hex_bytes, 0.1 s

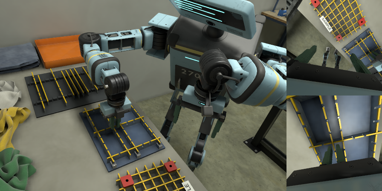R -49 668 652, -1 100 1, 86 0 50, 13. L 207 473 482, 0 100 0, -91 0 42, 110. Base. Camera 730, 6 61 79, 99 -10 0

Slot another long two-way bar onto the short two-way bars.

92483F7DE800800800E0A800800800800800800000800800800
